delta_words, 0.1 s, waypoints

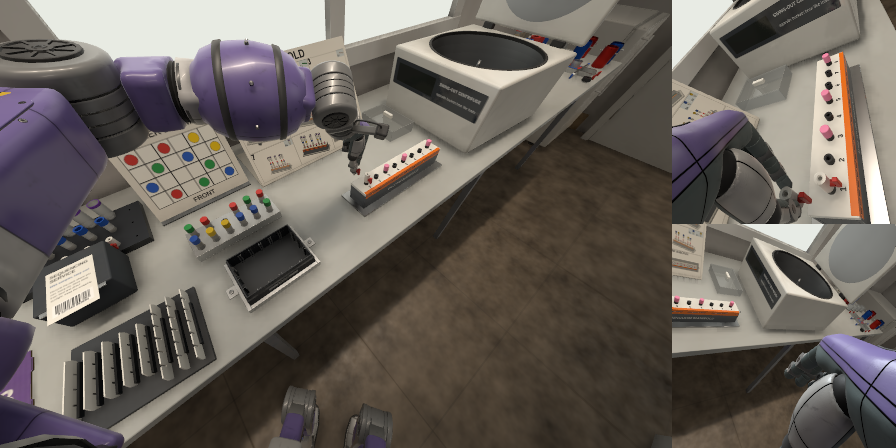R 397 130 104, 0 100 0, 21 0 98, 96, tips 15 -12 123, 21 106 124, 4 106 125, -13 107 122. L 47 357 434, -1 100 -1, -37 -1 -93, 2, tips 15 -34 124, 16 -60 125, 7 -44 71, -10 -40 63. Base. Head 12 54. Camera 1244, 0 81 58, 100 0 0

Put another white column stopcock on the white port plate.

R away 1 tipaway 0t500500500i500500500r500500500 L right 48 down 7 away 18 tipaway 0 close 2t500498500i500503500m500500500r500500500 B500500500 E501500
